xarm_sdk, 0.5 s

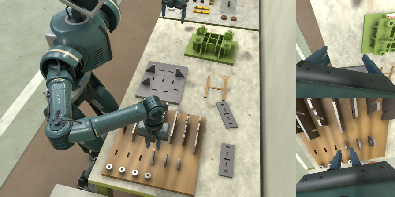R 445 -359 948, 1 0 -100, 100 0 1, 26. L 359 440 1019, -1 1 -100, 93 -36 -1, 110. Base. Camera 589 -1012 1875, -17 68 -71, 97 25 0
right.set_servo_cartesian([444.6, -358.8, 948.4, 179.5, 0.0, 89.8])
right.set_gripper_position(204)
left.set_servo_cartesian([359.5, 439.8, 1019.4, -179.5, -0.3, 68.8])
left.set_gripper_position(850)
base.move(0.0, 0.0, 0.0)

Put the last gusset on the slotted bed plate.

right.set_servo_cartesian([447.0, -357.2, 907.4, 180.1, -0.4, 89.8])
left.set_servo_cartesian([359.6, 439.5, 1019.6, -179.5, -0.3, 68.8])
